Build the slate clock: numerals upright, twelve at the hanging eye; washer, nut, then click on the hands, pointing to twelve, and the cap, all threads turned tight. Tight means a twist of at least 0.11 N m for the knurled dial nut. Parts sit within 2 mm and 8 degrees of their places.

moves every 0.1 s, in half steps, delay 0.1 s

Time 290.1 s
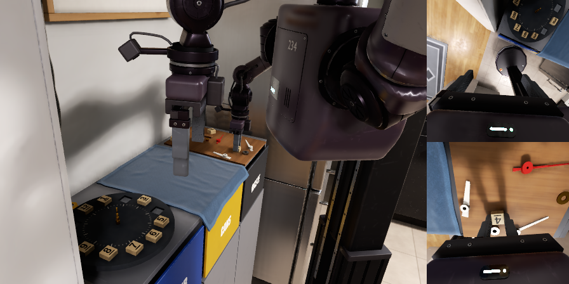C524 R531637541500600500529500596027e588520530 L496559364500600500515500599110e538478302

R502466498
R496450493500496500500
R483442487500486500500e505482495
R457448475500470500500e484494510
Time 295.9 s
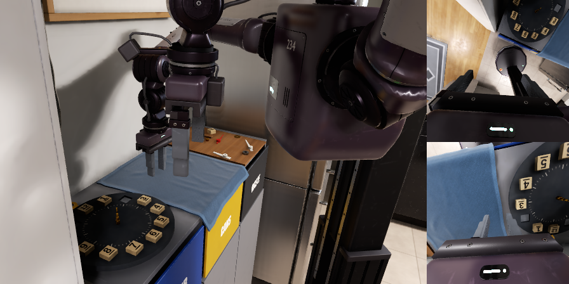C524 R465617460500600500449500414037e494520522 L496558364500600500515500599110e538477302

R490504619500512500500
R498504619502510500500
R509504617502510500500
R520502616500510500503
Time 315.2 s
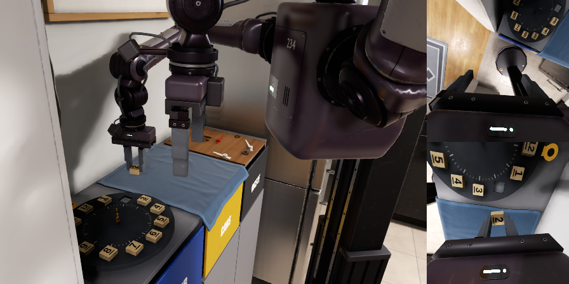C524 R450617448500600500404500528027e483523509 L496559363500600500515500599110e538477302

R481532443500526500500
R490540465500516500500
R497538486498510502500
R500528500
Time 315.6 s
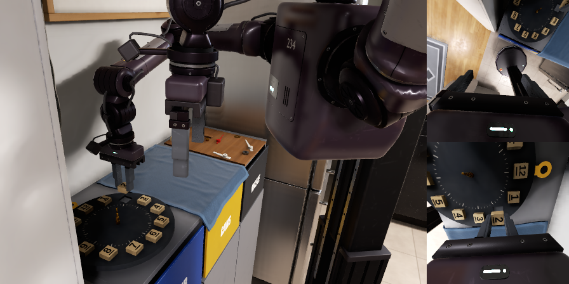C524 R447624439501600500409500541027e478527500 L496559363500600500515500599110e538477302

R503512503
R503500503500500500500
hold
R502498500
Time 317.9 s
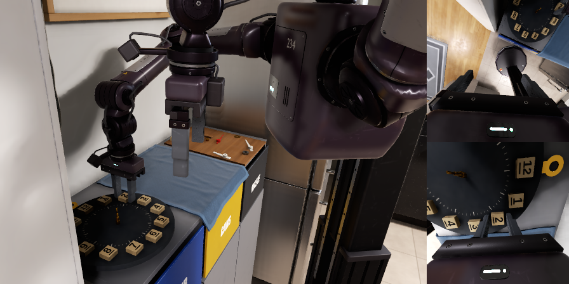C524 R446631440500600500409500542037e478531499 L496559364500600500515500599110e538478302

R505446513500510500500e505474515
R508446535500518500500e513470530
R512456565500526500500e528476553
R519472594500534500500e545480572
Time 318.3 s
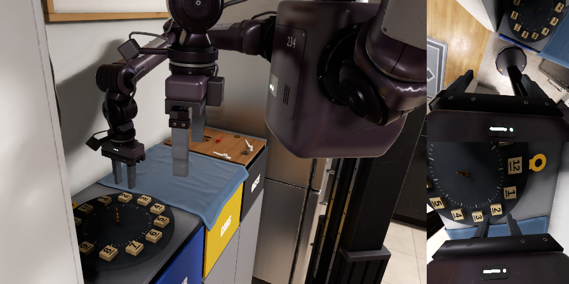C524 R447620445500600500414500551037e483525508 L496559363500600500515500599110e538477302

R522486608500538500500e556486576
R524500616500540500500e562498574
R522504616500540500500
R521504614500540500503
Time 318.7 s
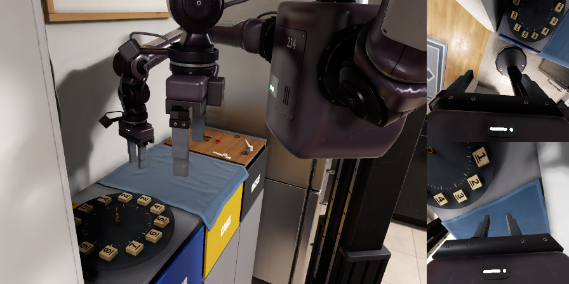C524 R452618470500600500433500574037e498524525 L496559364500600500515500599110e538477302

R523504614500540500500
R523504612500538500500
R523502612500540500500
R523502614502540500500
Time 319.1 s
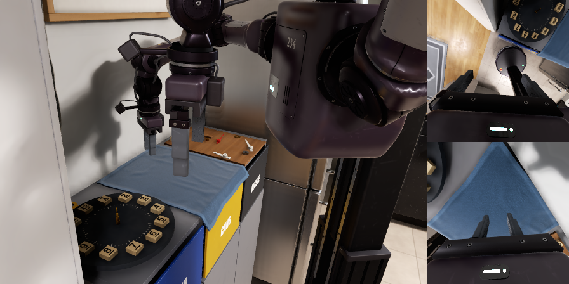C524 R456619495500600499459500591040e515525536 L496559364500600500515500599110e538477302

R521504614502540500500
R521504612500540500500
R523504612500540500500
R523504614502540500500
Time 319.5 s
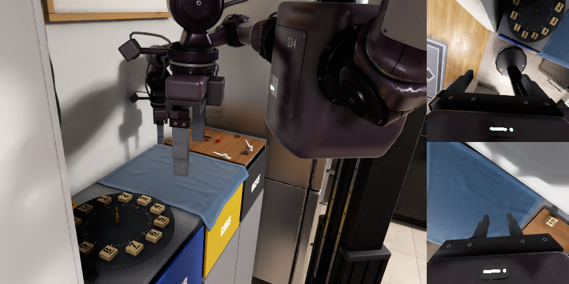C524 R461620521500600499489501599040e529525541 L496559364500600500515500599110e538477302

R521502614502540500500
R522504610500538500500
R521508602500536500500
R518514588502532500500
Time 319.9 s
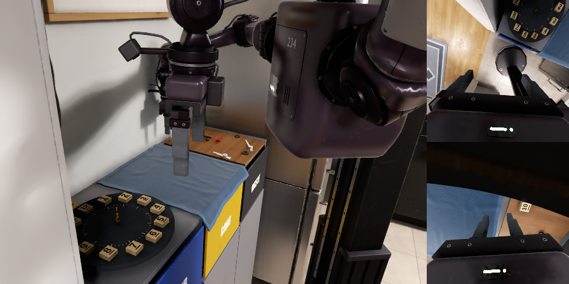C524 R465622547500600499520501598040e534525542 L496559364500600500515500599110e538477302

R514524571502526500500
R510530547500518502500
R507534521500510502500
R505526503
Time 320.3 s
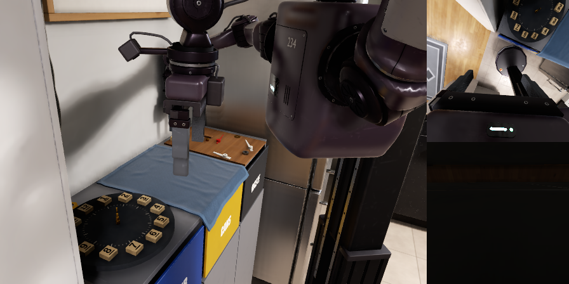C524 R468628561500600499537501593040e531526541 L496559364500600500515500599110e538477302

R502510498
R503500497502500500500
hold
hold
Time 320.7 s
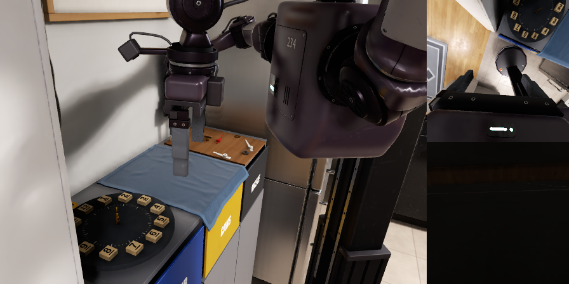C524 R468631561500600500537500593040e531526541 L496559364500600500515500599110e538477302

R502510500
R504522499
R503520497
R502514498
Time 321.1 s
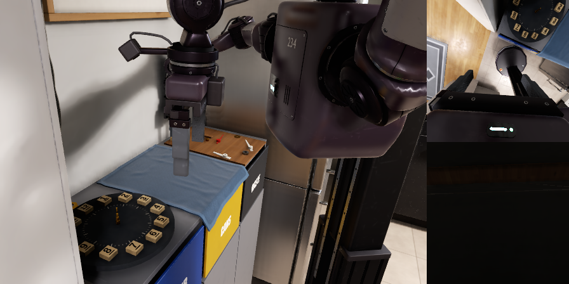C524 R468634561500600500537500593040e529526541 L496559364500600500515500599110e538477302

R502510498
R503506497
R503502497
R504502499
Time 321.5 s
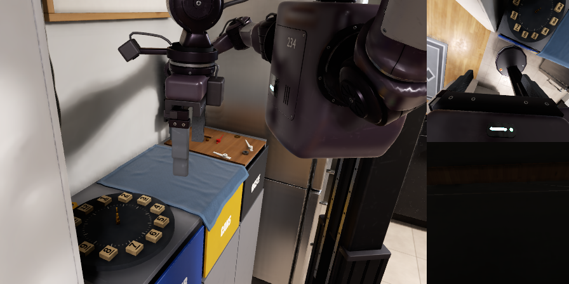C524 R468636561500600500537500593040e528527541 L496559364500600500515500599110e538477302

R502500500
hold
hold
R503498497500502500477
hold
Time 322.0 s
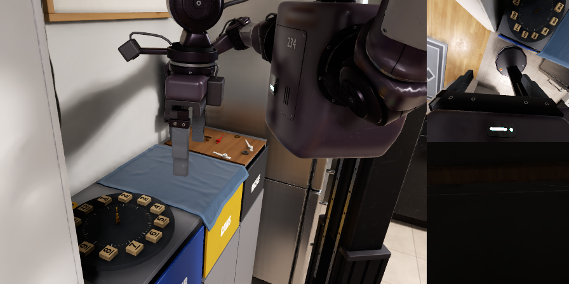C524 R468637561500600500538500593040e528527541 L496559364500600500515500599110e538477302

hold
hold
hold
hold
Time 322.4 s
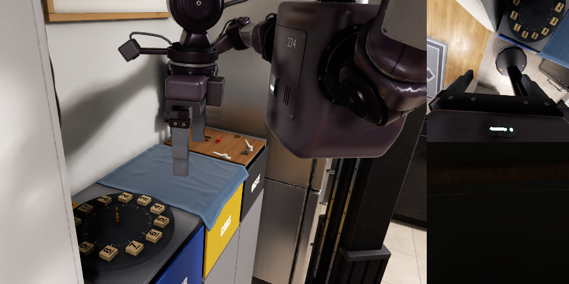C524 R468637560500600500538500592027e528527541 L496559364500600500515500599110e538477302

R502494500
R502484500
R503472497
R511462493
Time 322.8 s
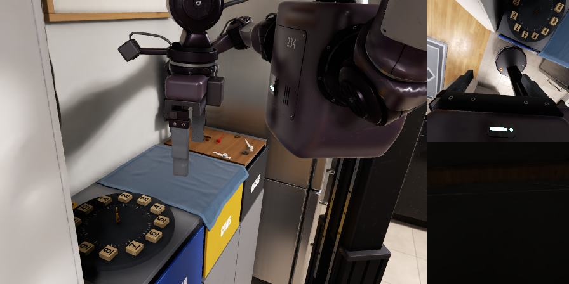C524 R468634561500600500538500592027e530526541 L496559364500600500515500599110e538477302

R522458489
R547470481
R565486471
R571500470
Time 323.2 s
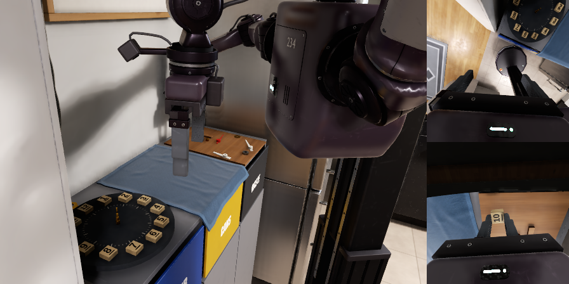C524 R477628557500600500538500592027e541523543 L496559364500600500515500599110e538477302

R564512474
R539528483
R517538492
R503532497
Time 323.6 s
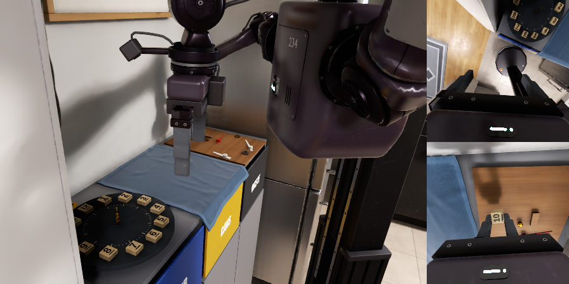C524 R486634553500600500538500592027e546522543 L496558364500600500515500599110e538477302

R502522500
R504510499
hold
hold
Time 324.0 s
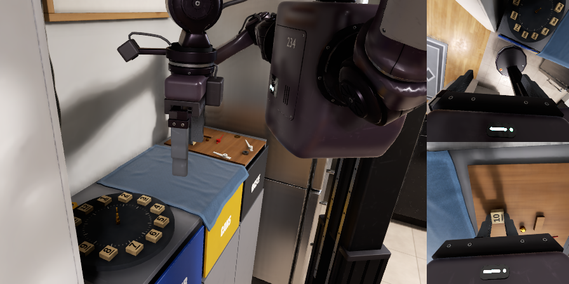C524 R486637553500600500538500592027e545522543 L496559364500600500515500599110e538477302

hold
R500498498500500500513
hold
hold
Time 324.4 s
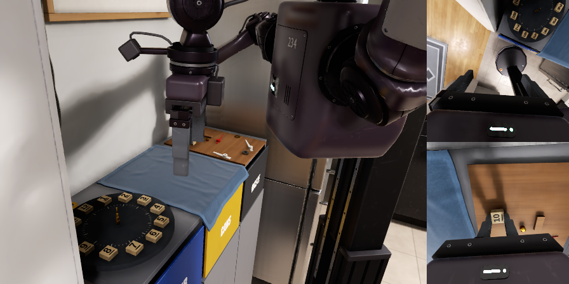C524 R486637553500600500538500592027e545522543 L496559364500600500515500599110e538477302

hold
hold
hold
R504494499
R504482499
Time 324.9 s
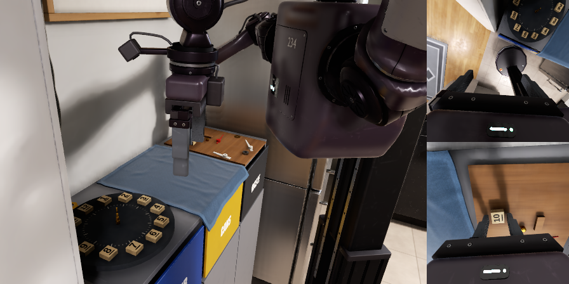C524 R486637553500600500538500592040e545522543 L496559364500600500515500599110e538477302

R502470498e515502503
R500470498e512504499
R498476500500494500500
R498486500500472500500
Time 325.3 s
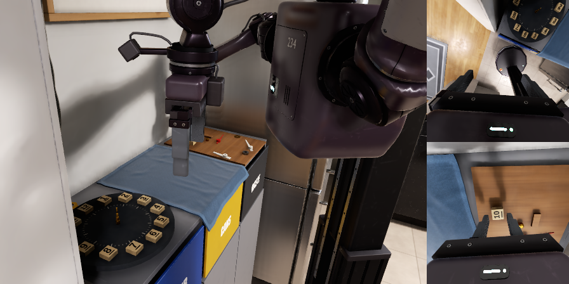C524 R486632553500600500538500593040e548522543 L496559364500600500515500599110e538478302

R500494498500450500500
R502500498500440500500
R502498498500438500500
R504498499500438500500
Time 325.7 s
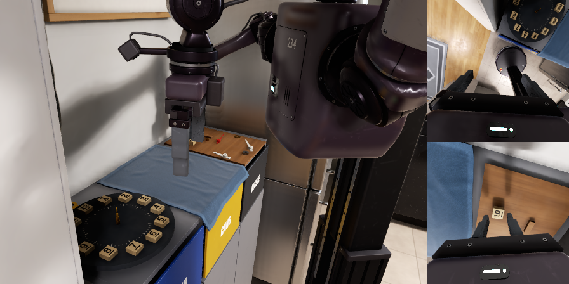C524 R485631553500600500500500600040e548522543 L496559364500600500515500599110e538478302

R503498497500438500500
R502498498500438500500
R502498498500438500500
R502498500500438502500
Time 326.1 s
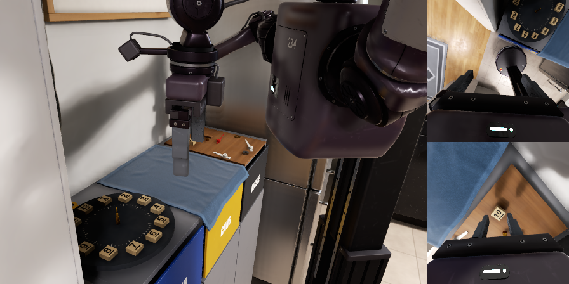C524 R486631553501600500454500589040e547521543 L496559364500600500515500599110e538478302

R502498498500438502500e498504500
R502498498500438500500
R502498500500438500500
R504498499500438500500
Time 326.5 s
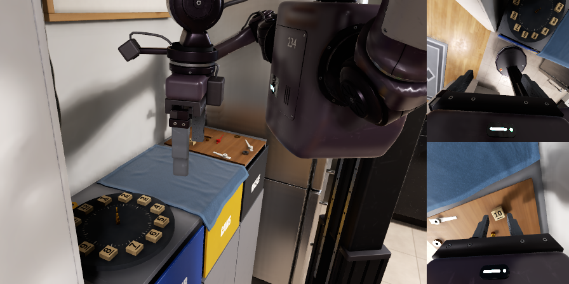C524 R485631553500600500418500557040e547520543 L496559364500600500515500599110e538477302

R502496498500438500500
R503498497500438500500
R502498498500438500500
R502498500500438500500
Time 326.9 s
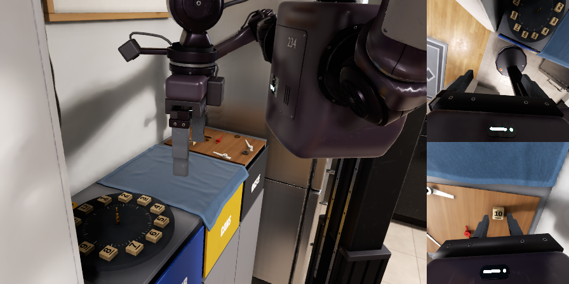C524 R486631553500600500401500512040e546520543 L496559364500600500515500599110e538477302

R502498500500438502500
R502498500500438502500e502506502
R504498499500438500500
R502498498500438500500
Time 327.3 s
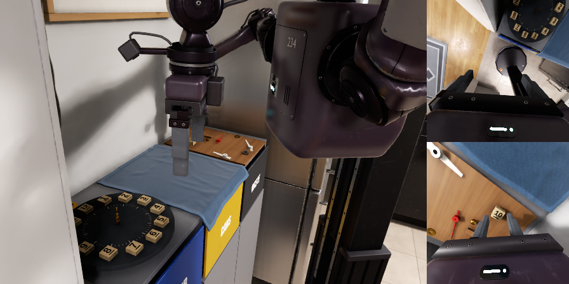C524 R485631553500600500406500465040e547520543 L496559364500600500515500599110e538477302

R503498497500438500500
R502496498500438500500
R503498497500438500500
R502498498500438500500
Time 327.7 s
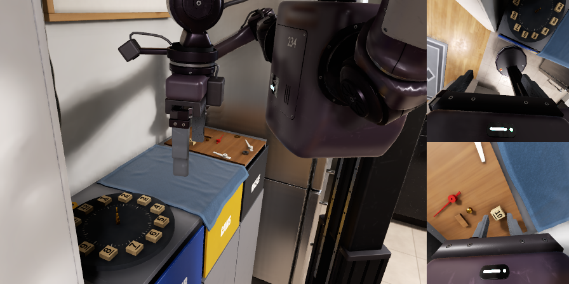C524 R486631553500600500434500425040e546519543 L496559364500600500515500599110e538477302

R502498500500442500500
R502498500500464502500
hold
hold
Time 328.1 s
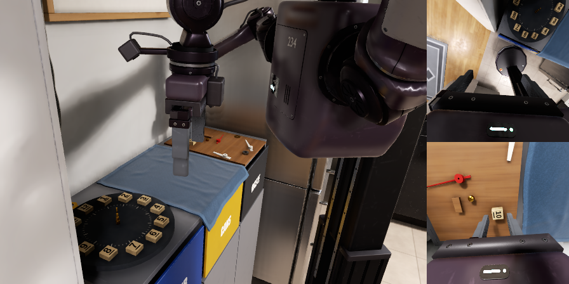C524 R485631553500600500463500407040e546518543 L496559364500600500515500599110e538477302

hold
R502510498500502500500
R500522500
R500522500
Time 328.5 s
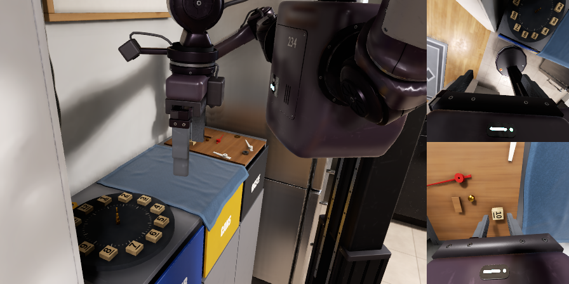C524 R486633553500600500462500408040e544519543 L496559364500600500515500599110e538477302

R502514500
R503510497
R503506497
R503504497
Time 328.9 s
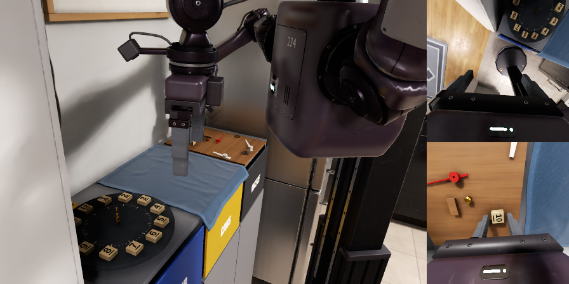C524 R485636553500600500462500408040e543520543 L496559364500600500515500599110e538477302

R502502498500500500477
hold
hold
hold
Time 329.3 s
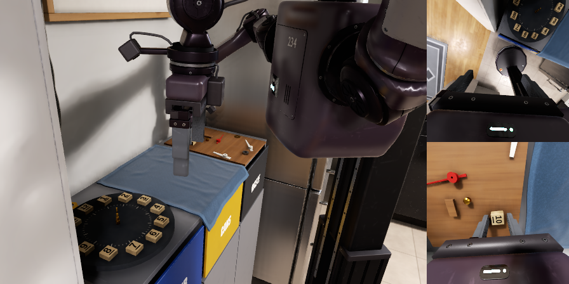C524 R485637553500600500462500408040e542520543 L496559364500600500515500599110e538477302

hold
hold
hold
hold
R502496500
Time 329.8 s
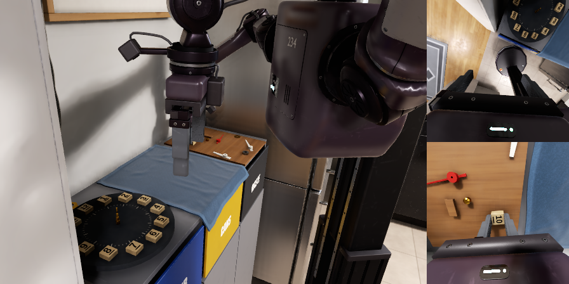C524 R485637553500600500462500408027e543520543 L496559364500600500515500599110e538477302

R502482500
R502464498
R501446487500504500500
R494438473500508500500
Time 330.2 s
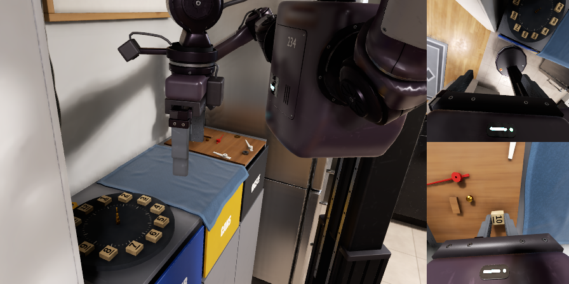C524 R485630553500600500461500408027e546518543 L496559364500600500515500599110e538477302

R484446444500516500500e508506500
R471460416500524500500
R463476398500530500500
R459488388500532498500
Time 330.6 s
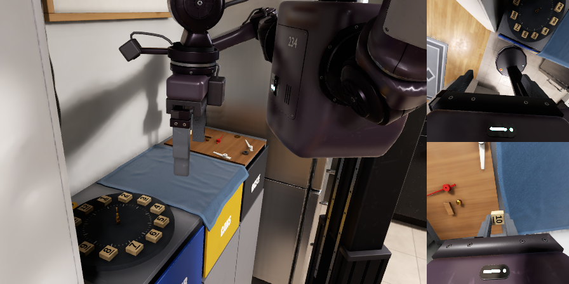C524 R479621536499600500445500416027e545519543 L496559364500600500515500599110e538477302

R458492384500532498500
R460494384500534500500
R460494386500534500500
R462494385500534500500
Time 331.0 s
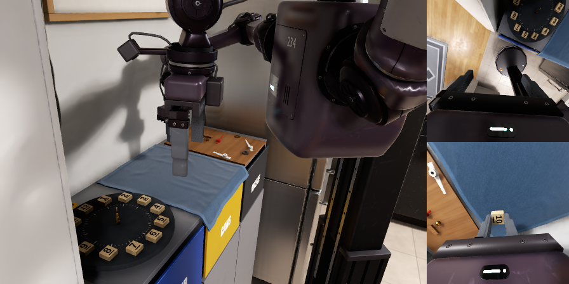C524 R470620514500600500428500430027e535523542 L495559364500600500515500599110e538477302

R460494384500534500500
R460494386500534500500
R460494386500534500500
R460494384500534500500e402510444
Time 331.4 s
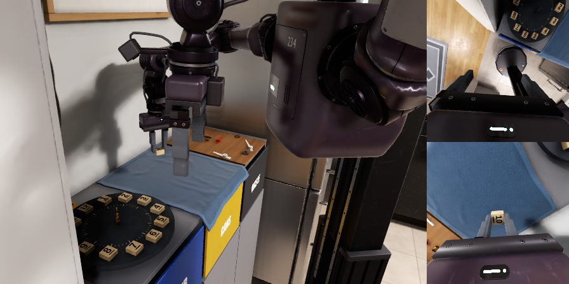C524 R460619485500600500411500454027e511532534 L496559364500600500515500599110e538477302

R460494384500534500500e399486434
R460492386500534502500e403474423
R462494385500534502500e409466414
R461494388500534500500e415462402
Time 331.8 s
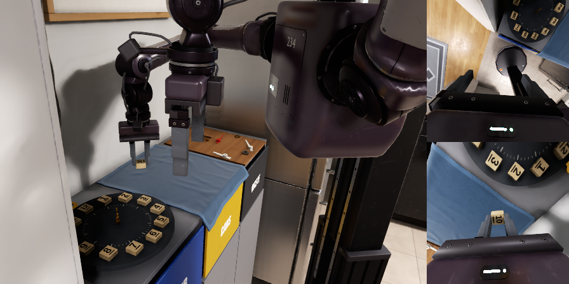C524 R450618459500600500402500479027e489527517 L496559364500600500515500599110e538477302

R461494388500534500500e426470398
R460494386498534500500e439474391 Le498502502
R460494386498534502500e450474384
R459492388500534502500
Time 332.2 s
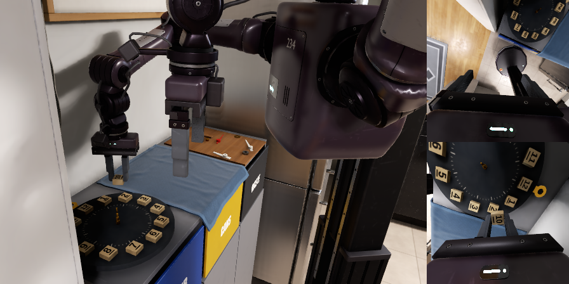C524 R440617434500600500400500505027e475520493 L496559364500600500515500599110e538477302

R461494388500532500500e471504377
R463496387498532500500e482504375
R464502393498532502500e493510377
R467510407500528502500
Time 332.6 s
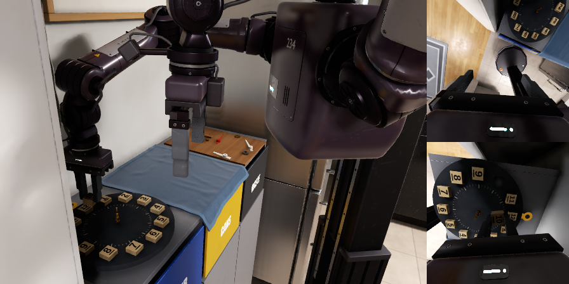C524 R431617409500600500405500530027e471521466 L496559363500600500515500599110e538477302

R476526429500522500500
R486538454498516500500
R494540481498508502500
R498534500
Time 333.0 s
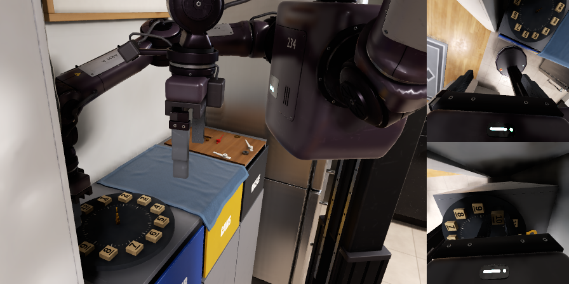C524 R427624397500600500409500542027e474528449 L496559363500600500515500599110e538477302

R501520506
R503506503500502500500
hold
hold
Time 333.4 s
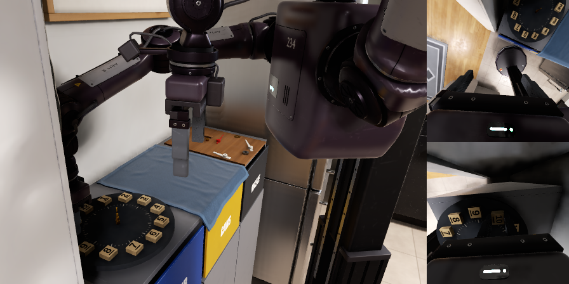C524 R426627397500600500410500543027e474530448 L496559363500600500515500599110e538477302

R505498503
hold
hold
hold
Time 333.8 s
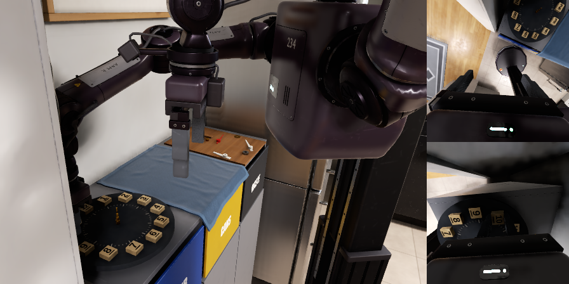C524 R427627397500600500410500543027e474530448 L496559363500600500515500599110e538477302

hold
R505498505
R506498509
R504506507
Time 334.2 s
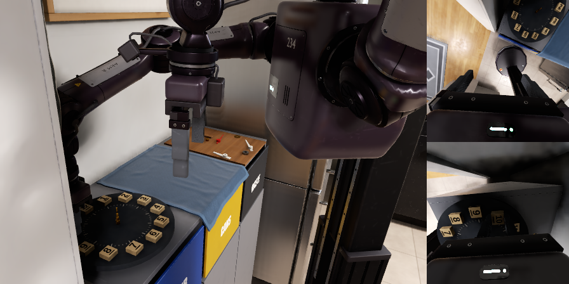C524 R427627398500600500410500543027e474530449 L496559363500600500515500599110e538477302

R501514506
R503518503
R503516503
R505514503
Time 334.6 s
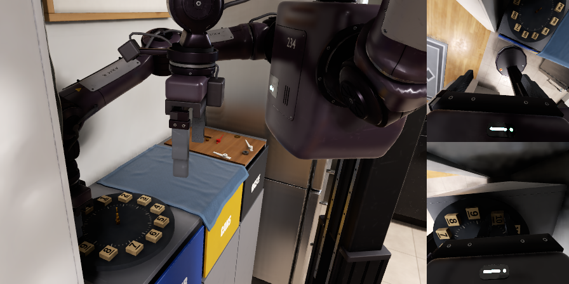C524 R427631398500600500410500543027e474532448 L496559363500600500515500599110e538477302

R503508503
R503504503
hold
hold
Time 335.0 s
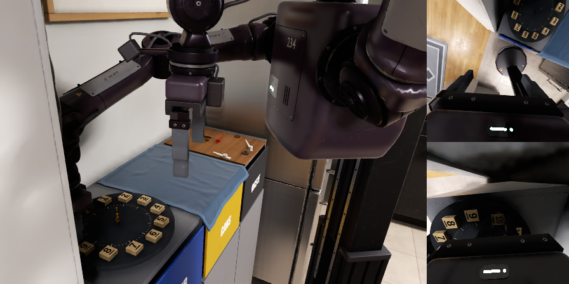C524 R427632398500600500410500543027e475533447 L496559363500600500515500599110e538477302

hold
hold
hold
R504498507
R504498509
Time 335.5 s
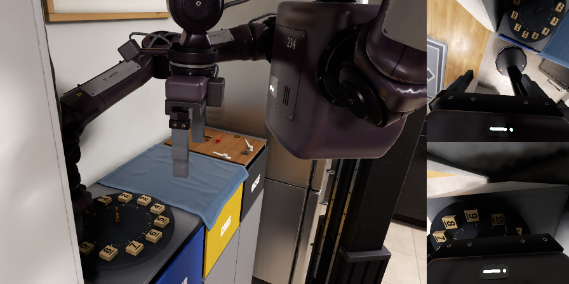C524 R427632398500600500410500543027e474533448 L496559363500600500515500599110e538477302

hold
hold
hold
R503498503500500500510
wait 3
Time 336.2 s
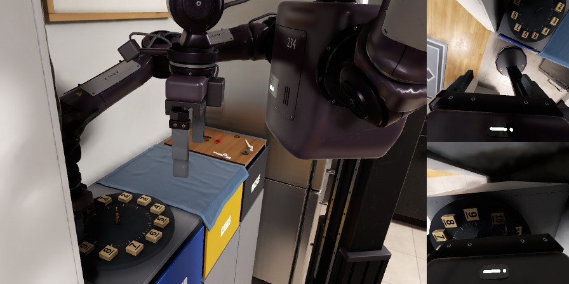C524 R427632399501600500410500543027e474533448 L496559363500600500515500599110e538477302

hold
hold
R505488503
R505472503
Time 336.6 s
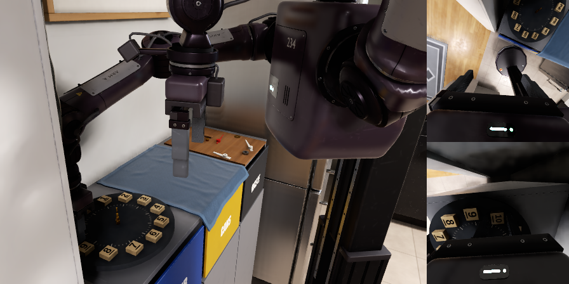C524 R427632399500600500410500543037e474533449 L496559363500600500515500599110e538477302

R506456509
R511442520
R518444545500502500500e487458560
R529458577500504500500
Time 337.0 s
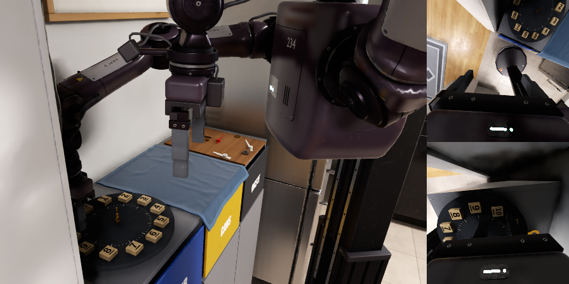C524 R428622401500600500410500543037e472525459 L496559363500600500515500599110e538477302

R541476602500506500500
R545488611500506500500
R546498615500506498500
R546502615500506498500e528494608
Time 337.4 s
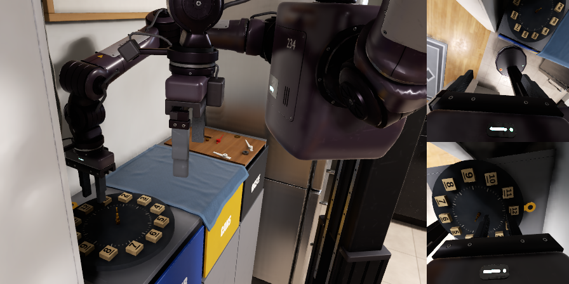C524 R436617420499600500411499546037e472522480 L496559364500600500515500599110e538477302

R546502613500506500500e537492604
R548502614500506500500e547498602
R546502615500506498500e554496595
R546502615500506498500
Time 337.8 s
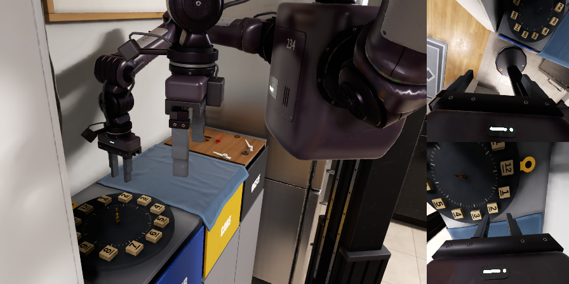C524 R447618449499600500414500551037e484520510 L496559363500600500515500599110e538477302

R546502613500506500500
R546502615502506500500
R546502613502504500503
R545502611500506500500
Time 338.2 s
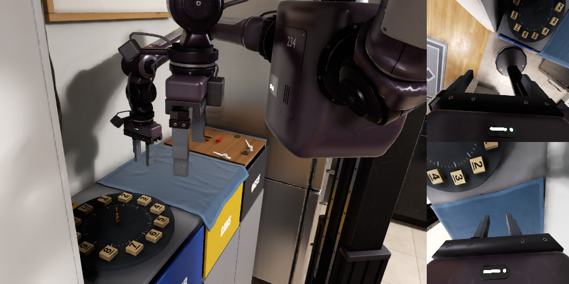C524 R456619475500600500416500555037e503521529 L496559364500600500515500599110e538477302

R547502612500506500500
R549502612502506500500
R555502609502506500500
R558500606500506500500
